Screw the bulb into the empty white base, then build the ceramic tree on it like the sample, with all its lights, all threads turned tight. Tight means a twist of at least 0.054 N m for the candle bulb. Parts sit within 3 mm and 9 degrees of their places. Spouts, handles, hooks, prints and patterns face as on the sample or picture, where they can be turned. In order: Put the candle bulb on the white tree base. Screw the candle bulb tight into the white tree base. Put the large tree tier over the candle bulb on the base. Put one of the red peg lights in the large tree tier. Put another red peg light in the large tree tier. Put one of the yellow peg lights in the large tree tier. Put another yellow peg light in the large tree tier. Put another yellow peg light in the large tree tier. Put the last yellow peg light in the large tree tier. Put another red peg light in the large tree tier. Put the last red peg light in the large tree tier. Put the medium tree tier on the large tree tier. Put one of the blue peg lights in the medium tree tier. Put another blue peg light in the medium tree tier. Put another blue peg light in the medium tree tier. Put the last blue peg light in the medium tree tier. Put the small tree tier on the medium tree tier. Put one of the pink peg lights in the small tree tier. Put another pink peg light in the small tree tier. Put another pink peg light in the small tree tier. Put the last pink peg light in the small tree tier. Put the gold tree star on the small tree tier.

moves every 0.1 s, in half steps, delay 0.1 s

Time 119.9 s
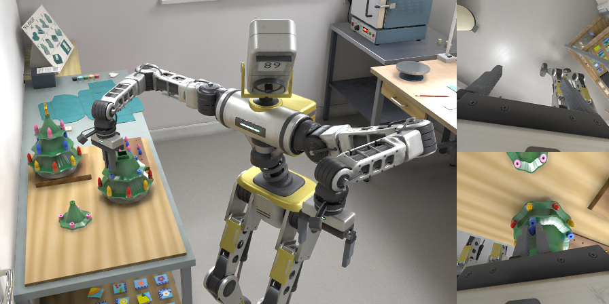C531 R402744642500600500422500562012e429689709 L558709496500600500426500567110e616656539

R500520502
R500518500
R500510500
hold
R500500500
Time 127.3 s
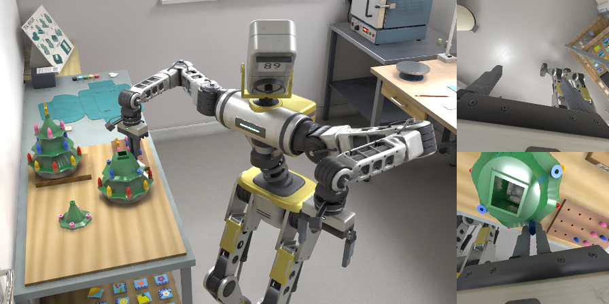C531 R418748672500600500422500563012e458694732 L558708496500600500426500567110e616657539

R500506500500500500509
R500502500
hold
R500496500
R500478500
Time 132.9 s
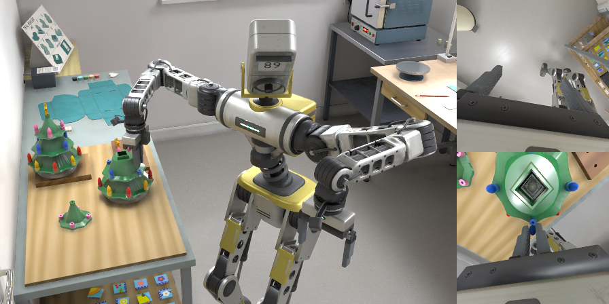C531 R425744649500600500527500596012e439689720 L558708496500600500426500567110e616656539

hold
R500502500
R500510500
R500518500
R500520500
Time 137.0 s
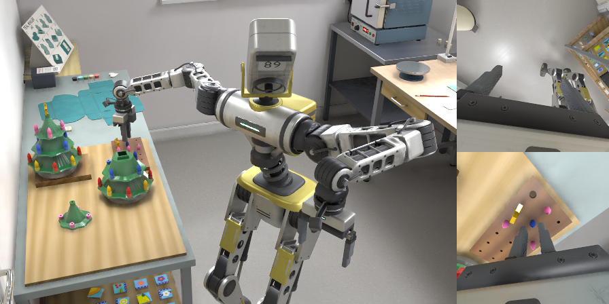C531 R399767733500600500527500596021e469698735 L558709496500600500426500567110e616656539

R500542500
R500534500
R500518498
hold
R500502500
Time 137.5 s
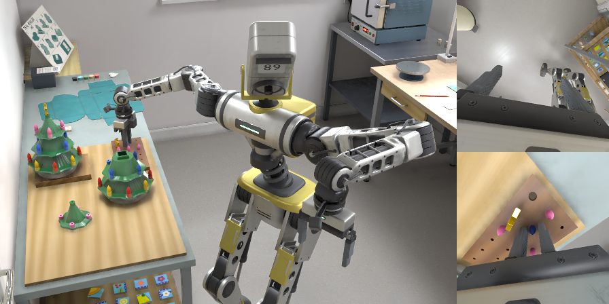C531 R399774733500600500527500596021e469701735 L558708496500600500426500567110e615657539

hold
R500500500500500500479
hold
hold
hold
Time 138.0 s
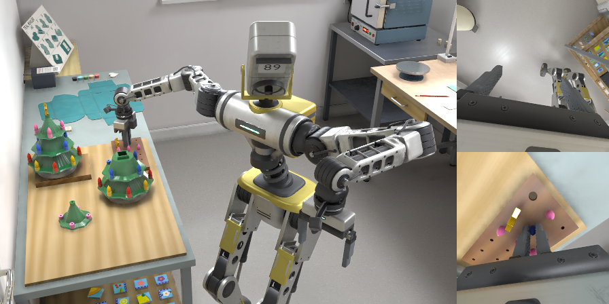C531 R399774733500600500527500596012e469701735 L558709496500600500426500567110e615657539

R500486498
R500462496
R499444478e506490502
R498438448
R495444423
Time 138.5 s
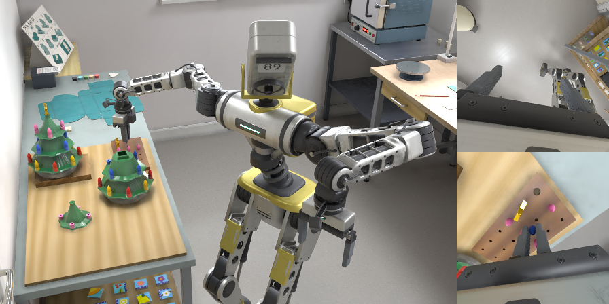C531 R399765729500600500527500596012e470699735 L558708496500600500426500567110e615657539

R494454409
R495462403498502500500e476496494
R495466401e467502490
R495468401e461498487
R495468401e453494483
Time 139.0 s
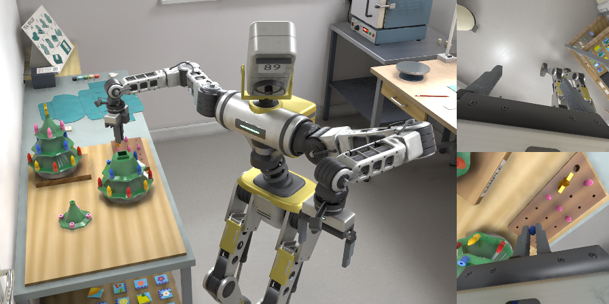C531 R397753704500600500528500596012e465697734 L558708496500600500426500567110e615657539

R495468401e447494478
R495466401500502500500e444492474
R495468401e438490468
R495470399e438492464
R496482414
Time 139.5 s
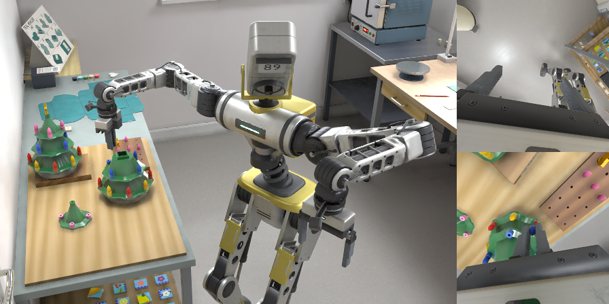C531 R396744677500600500528500596012e450694727 L558709496500600500426500567110e615657539

R496498436
R498508464
R499506486
hold
R500500500
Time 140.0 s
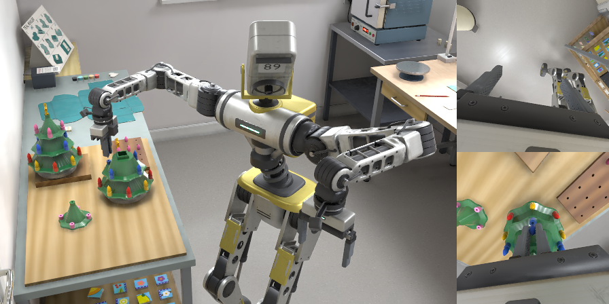C531 R395744665500600500528500596012e440693721 L558709496500600500426500567110e615657539

hold
R500504500
R500514500
R500520500
R500520500
R500514500
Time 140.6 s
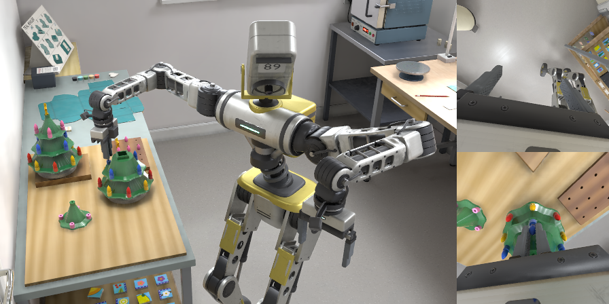C531 R395747665500600500528500596012e440693721 L558709496500600500426500567110e615657539

hold
hold
hold
R500504500
R500508500500500500510
R500508500500500500509
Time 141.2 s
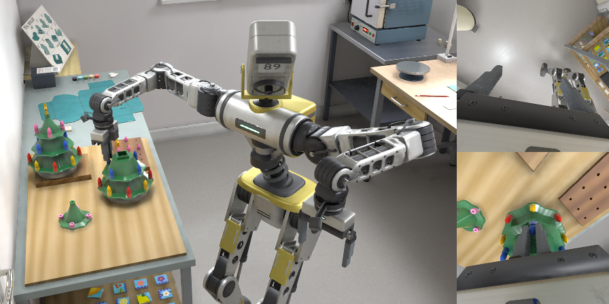C531 R395749665500600500528500596012e441692721 L558709496500600500426500567110e615657539

hold
hold
R500496500
R500476500
R498454496500502500500
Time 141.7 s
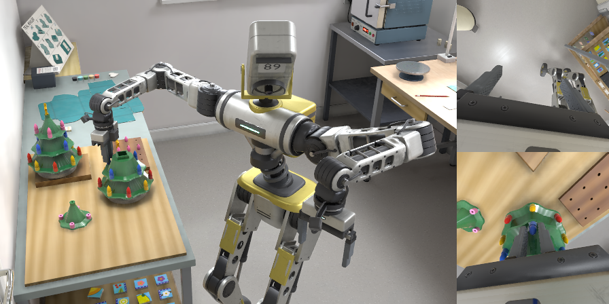C531 R395748665500600500528500596021e441692721 L558709496500600500426500567110e615657539

R488448471500508500500
R476454444500516500519
R467484424500520500500
R464512415500522500500
R464530413500524500500
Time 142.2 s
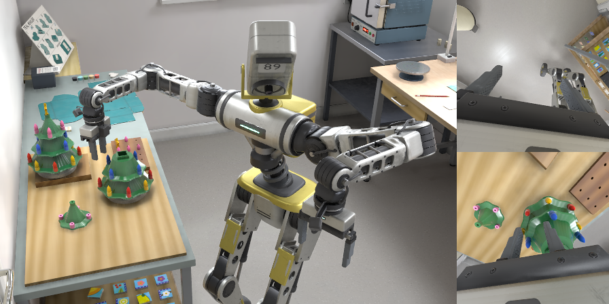C531 R390739651500600500540500592040e432690713 L558709496500600500426500567110e615657539

R464534413500524500500
R464534415500522500500
R462534415500522502500
R462536415500524502500e466498413 Le498500500
R465538419500522502500
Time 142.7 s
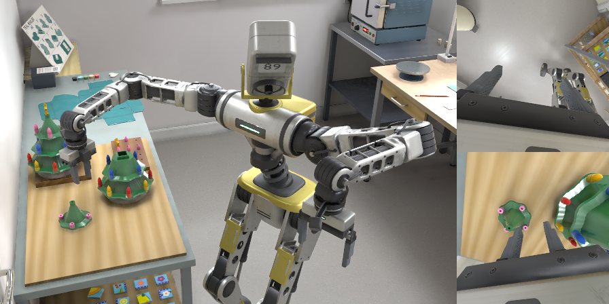C531 R380749628500600500559499581040e419689691 L558709496500600500426500567110e615657539

R472534436498516502500
R483530459498512500500
R491518481
R496506494
hold
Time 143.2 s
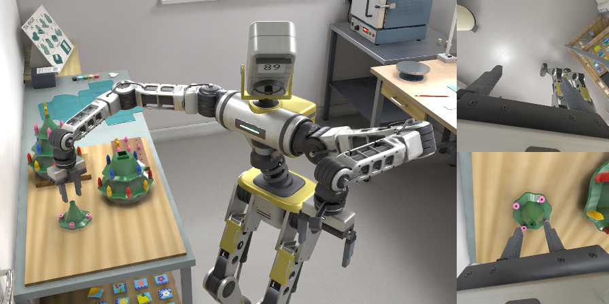C531 R375756615500600500568500573040e414691675 L558709496500600500426500567110e615657540

hold
R498514502
R496530502
R498532502
R500524500
hold
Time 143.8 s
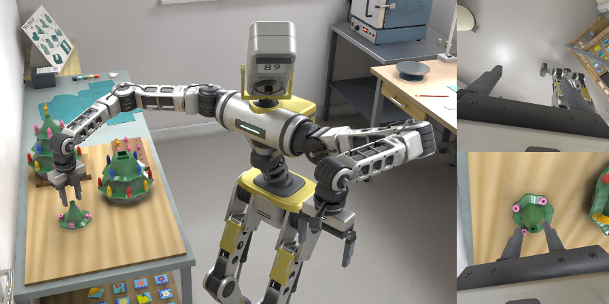C531 R374761615500600500568500573040e414692674 L558709496500600500426500567110e615657540

R500504500
R500500500500500500460
hold
hold
hold
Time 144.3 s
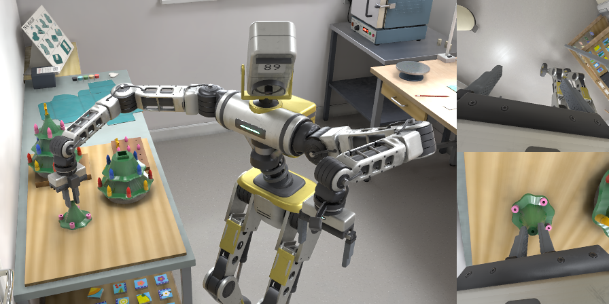C531 R374762615500600500568500573017e414693674 L558709496500600500426500567110e615657540

R500496500
R500476500
R498450500
R500422500
R502406500
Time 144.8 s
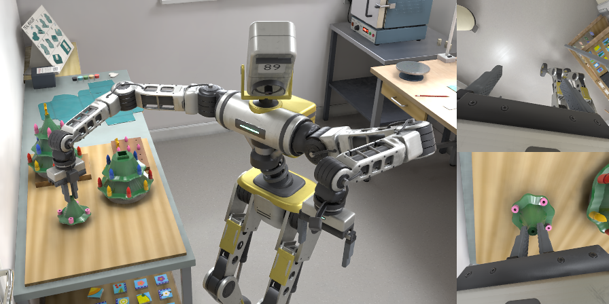C531 R374755616500600500568500573017e414691675 L558709496500600500426500567110e615657540

R507400509500498500500
R517404519
R530414532500494500500
R543428545500492500500
R552444560500490500500
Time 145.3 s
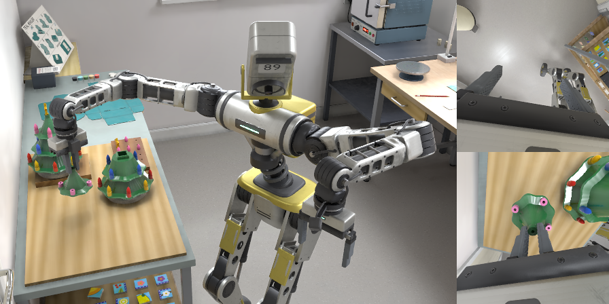C531 R379730621500600500566501576017e415684681 L558709496500600500426500567110e615657540

R558456566500488498500
R561464570500488498500
R563468570500488498500
R565468571502488498500
R565470571502488500500
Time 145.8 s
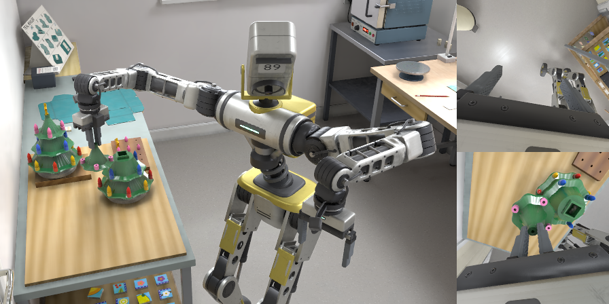C531 R395719639500600500557501582017e423686700 L558709496500600500426500567110e615657539

R563478572500488500500
R561492570500488498500
R545514551500490498500e539528545 Le500500500
R526530528500494498500
R511524511
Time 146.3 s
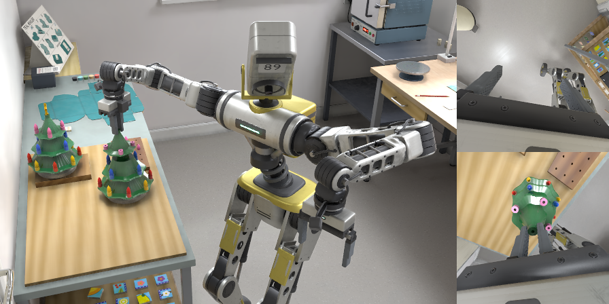C531 R410717656499600500549501587017e435692716 L558708496500600500426500567110e615657539

hold
hold
hold
R500510498
R500522498
R500526500
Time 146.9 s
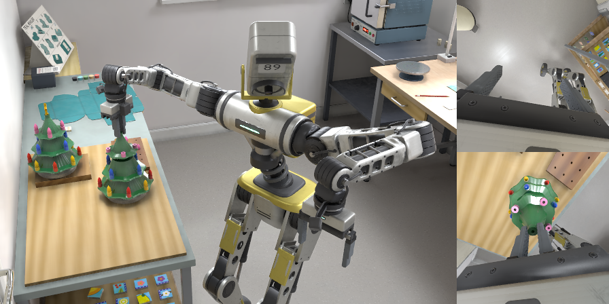C531 R410720657500600500548500587017e437693718 L558709496500600500426500567110e615657540

R500522500
R500510500
R500502500
hold
hold
R500502500500500500511
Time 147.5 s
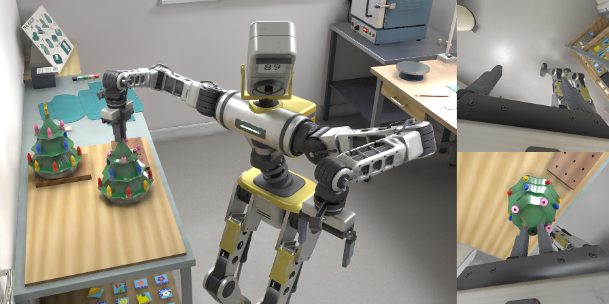C531 R410724657500600500548500587017e438694719 L558709496500600500426500567110e615657540

hold
hold
hold
R500486502
R500462502
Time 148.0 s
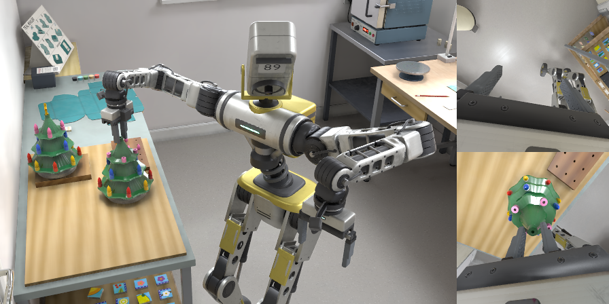C531 R410724657500600500548500587028e438694719 L558709496500600500426500567110e615657540

R495458522500504500500
R484478555500508500500
R477512579500508500493e547510539
R476544583500508500500e563498546
R479560581502510500500e569484547
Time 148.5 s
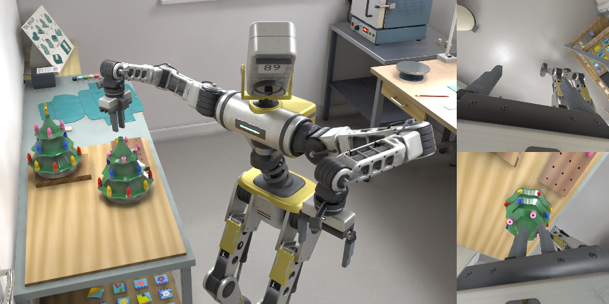C531 R407721669500600499553500585021e443695722 L558709496500600500426500567110e615657540

R479562579502510500500e563470540
R477564579500508500500e556472530
R477564579500508502500
R477564581500510502500
R479564579500510500500
